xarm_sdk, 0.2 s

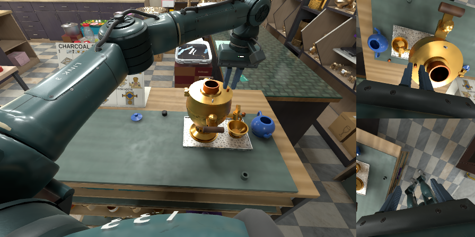R 335 -288 311, -1 0 -100, -57 -82 0, 72. L 591 59 254, 2 4 -100, -34 94 3, 16. Base. Head 23 44. Camera 105 32 543, 66 28 -70, 39 -92 0
right.set_servo_cartesian([335.4, -288.3, 311.3, 179.8, 0.3, -34.5])
right.set_gripper_position(555)
left.set_servo_cartesian([591.4, 59.2, 253.8, 178.5, 1.9, -160.4])
left.set_gripper_position(125)
base.move(0.0, 0.0, 0.0)
head.move(23.2, 44.0)

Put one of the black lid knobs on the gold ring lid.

right.set_servo_cartesian([335.4, -288.3, 311.4, 179.8, 0.3, -34.5])
left.set_servo_cartesian([591.4, 59.2, 262.8, 178.4, 1.9, -160.4])
